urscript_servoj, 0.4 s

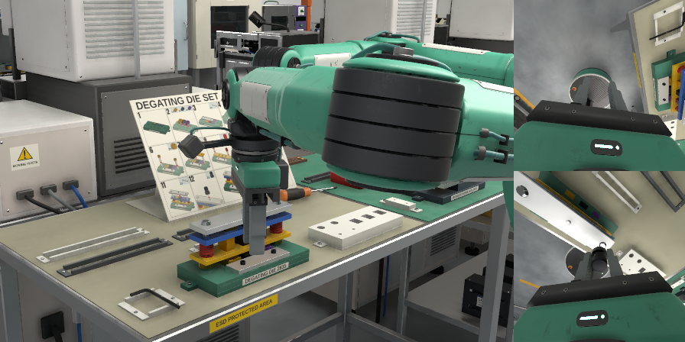R joints 94 16 -90 92 -86 92 -130, 573 10 175, -1 -1 -100, 43 -90 0, 29. L joints 125 71 -122 125 -81 85 -92, 452 355 180, 0 0 -100, 61 -79 0, 35. Torso joints 607. Base. Camera 74 1137 522, 42 -87 -27, -90 -43 1
servoj([1.6423, 0.2864, -1.5623, 1.6052, -1.5008, 1.6010, -2.2621]) # right
rq_move(187) # right
servoj([2.1772, 1.2398, -2.1353, 2.1766, -1.4141, 1.4778, -1.6128]) # left
rq_move(173) # left
set_torso([0.607])
set_base([0.000, 0.000, 0.0000])

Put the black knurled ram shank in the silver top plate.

servoj([1.6180, 0.0821, -1.5666, 1.3413, -1.5286, 1.5846, -2.5610]) # right
rq_move(211) # right
servoj([2.1777, 1.2380, -2.1345, 2.1783, -1.4129, 1.4777, -1.6097]) # left
set_base([0.000, 0.000, 0.0003])
